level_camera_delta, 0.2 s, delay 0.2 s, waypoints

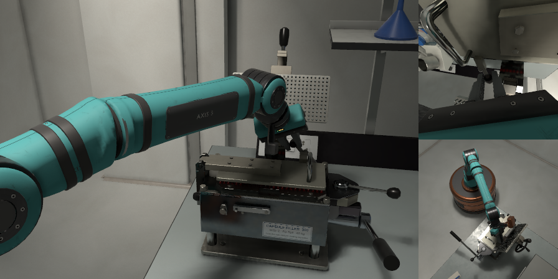R 195 437 933, 43 76 49, -90 37 21, 18. Camera 1435, -1 41 91, 100 2 0

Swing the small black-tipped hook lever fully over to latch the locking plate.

R515495495504500520482
